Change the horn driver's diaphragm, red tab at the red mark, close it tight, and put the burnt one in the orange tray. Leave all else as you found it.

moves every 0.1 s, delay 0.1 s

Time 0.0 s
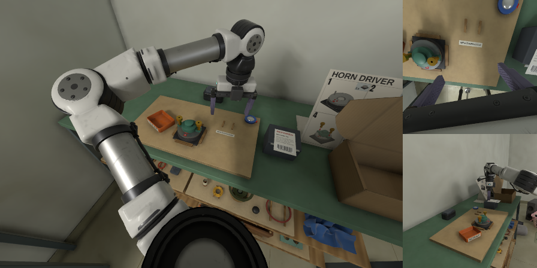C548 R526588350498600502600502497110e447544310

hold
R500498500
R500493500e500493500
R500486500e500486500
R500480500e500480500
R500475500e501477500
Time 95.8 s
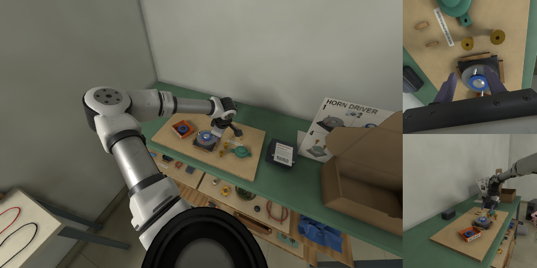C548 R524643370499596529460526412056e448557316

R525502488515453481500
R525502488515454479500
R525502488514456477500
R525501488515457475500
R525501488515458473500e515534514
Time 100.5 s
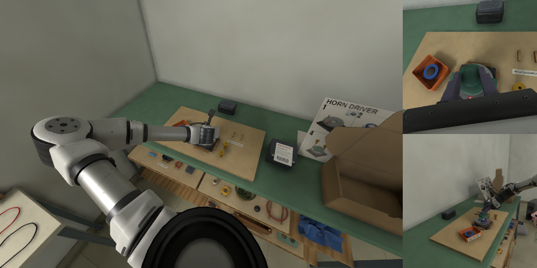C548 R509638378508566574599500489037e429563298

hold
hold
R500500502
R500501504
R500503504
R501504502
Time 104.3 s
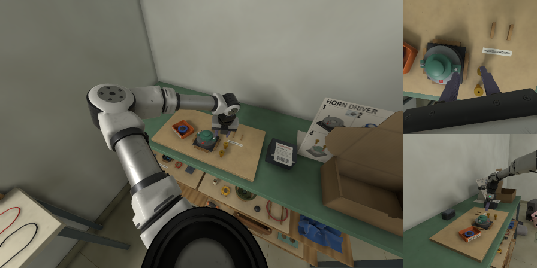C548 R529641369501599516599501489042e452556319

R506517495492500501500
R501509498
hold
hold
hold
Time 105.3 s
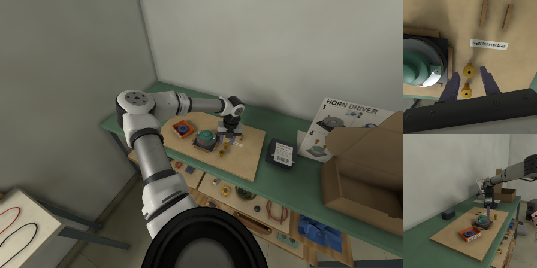C548 R533652366500600500599500489042e458565325

hold
R500500500
R500500500500500500479
hold
hold
hold
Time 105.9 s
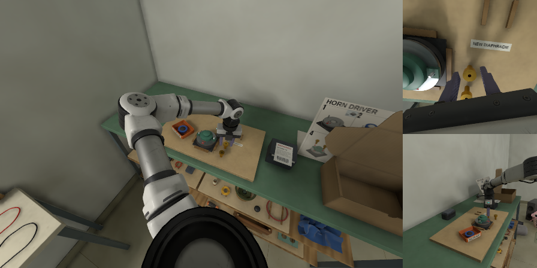C548 R533654366500600500599500489038e458566325

hold
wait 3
R500491500
R499481500500499500500
R498474501500493500500
R495473502500484500500
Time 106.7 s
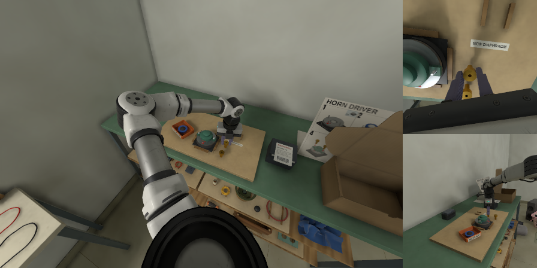C548 R533651366500600500599500489026e458564325

R491477504500470500500
R487482507500458500500
R485487508500450500500
R485490508500448500500
R485492508500448500500
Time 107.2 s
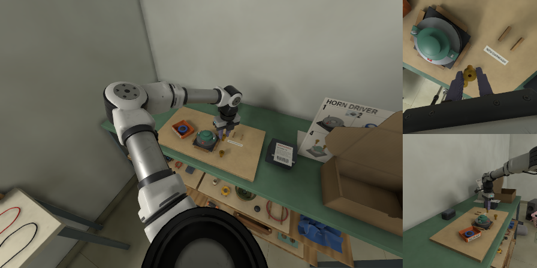C548 R529641368500600500593500536026e456556321

R484493508501449500500
R484494508501449500500
R485495507500450500500e491503495
R488501506500460499500e491511498
R491508504500473500500e494510500
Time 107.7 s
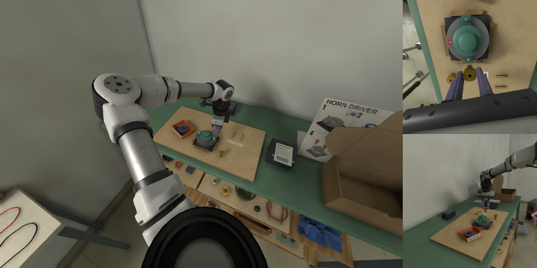C548 R520637373500600500519500598026e454551318

R496507502500486500500
R500503500500495500500
R500500500
hold
R500500500
R500502500
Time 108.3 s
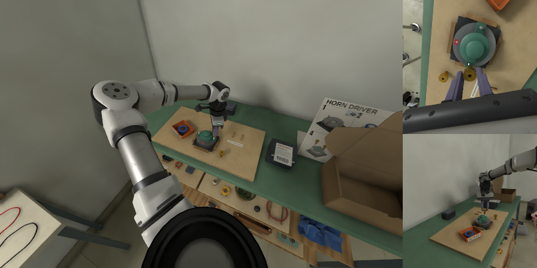C548 R518639374500600500494500600026e452554318

R500504499
R500505499
R500505500
R500504500
R500504500
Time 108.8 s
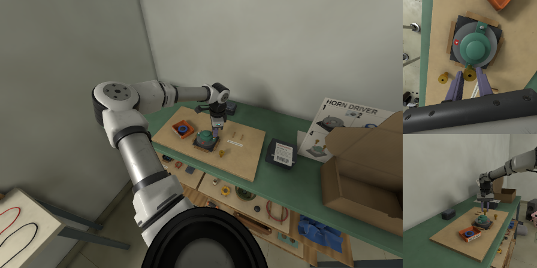C548 R518641373500600500494500600026e452555319

R500505500
R500505500
hold
R500502501
hold
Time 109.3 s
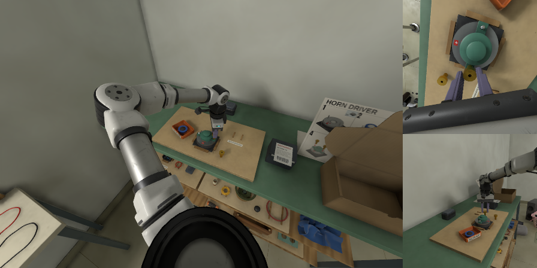C548 R518643373500600500494500600026e452556319

hold
R500502501501523500500
R500502501500546500500
R500502501500559500500
R500502501500560500500
R500502501500560500500
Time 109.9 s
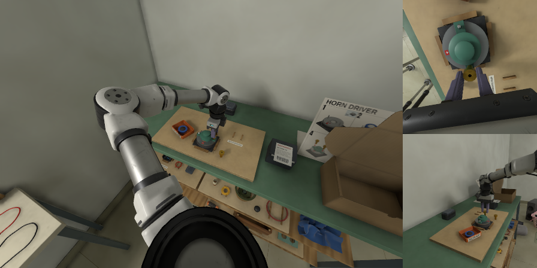C548 R518643373500600500553500585026e451558319

R500502501500560501500
R500502501500560501500
R500502500500560500500
R500502500499560500500
R500502500499560501500
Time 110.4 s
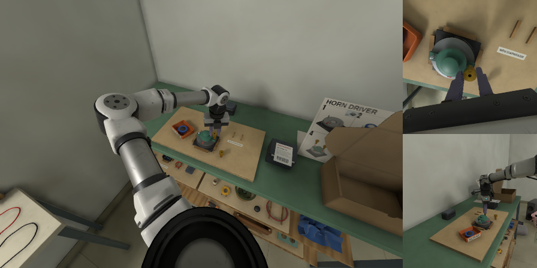C548 R518643373500600501600500496026e449562319

R500502500499560501500
R500502500500560500500
R500502500500561500500
R500502500499561501500
R500502500499560501500
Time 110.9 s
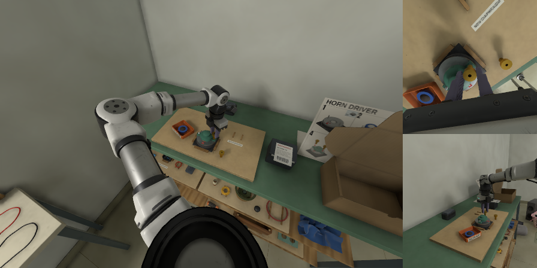C548 R518643373500600501545500411026e448566319

R500502500499560501500
R500502500499560500500
R500502500499560500500
R500502500499560500500
R500502500500560500500
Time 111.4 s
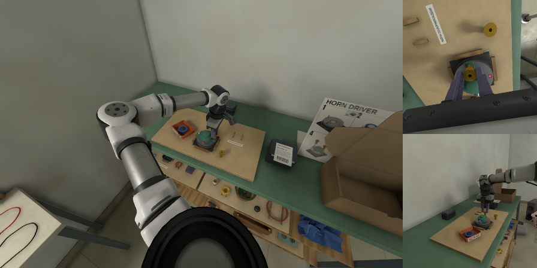C548 R518643373500600500445500416026e448569319

R500502500500560501500
R500502500499560501500e500509501
R500502500499561501500
R500502500499561500500
R500502500500560500500
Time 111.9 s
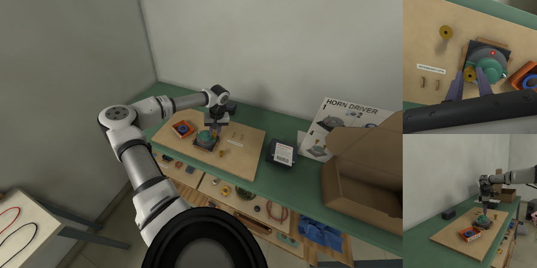C548 R518643373500600500400500507026e447571319

R500502500499556501510
R500502500500537501507
hold
R500502500500503500500
hold
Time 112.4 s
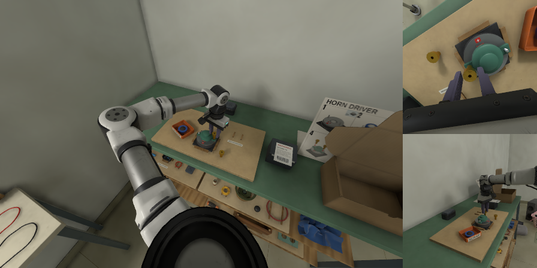C548 R518643373500600501424500565035e447572319

hold
R500500500500496500500
R500500500500475500500
R500500500500453500500
R500500500501441500500
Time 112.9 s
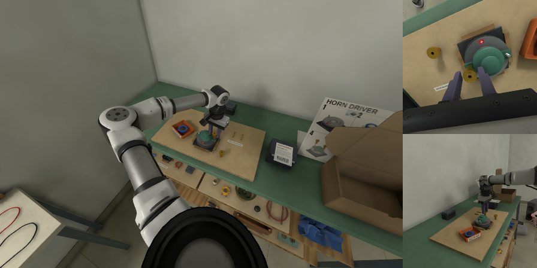C548 R518643373500600500412500547033e447572319

R500500500501438500500
R500500500501437499500
R500500500500438499500
R500500500500438499500
R500500500500438500500
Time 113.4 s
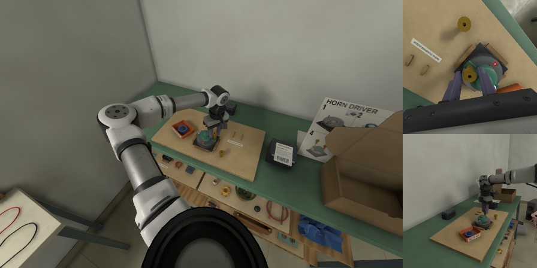C548 R518643373500600500418500443033e448570319

R500500500501437500500
R500500500501437500500
R500500500501438499500
R500500500501438499500
R500500500500438499500e499498499
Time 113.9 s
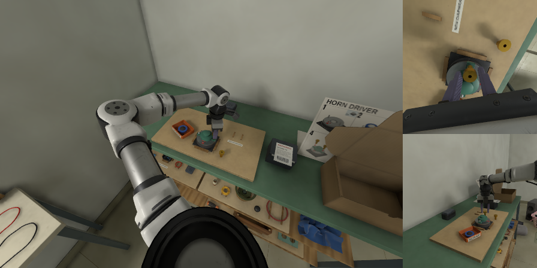C548 R518643373500600500514500401033e448567319

R500499500500438500500
R500500500500437500500
R500500500501437500500
R500500500501438500500
R500500500501438499500
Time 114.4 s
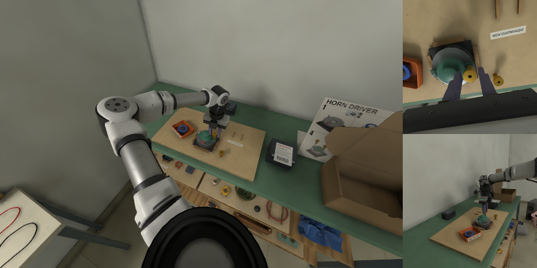C548 R518643373500600500595500469033e449565319

R500500501501438499500
R500500500501438500500
R500500500500438500500
R501500500500437499500
R500499501501437499500
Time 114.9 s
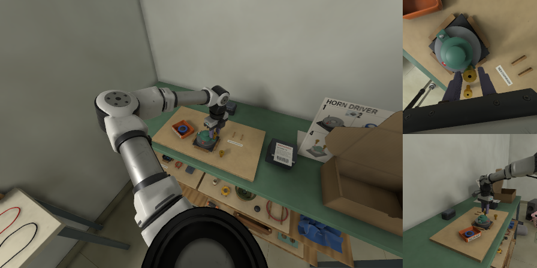C548 R518643373500600500570500571033e450561319

R500500500501438500500
R500499500500438500500
R500500500500442499488
R500500500500462499500
R500500500500485500500
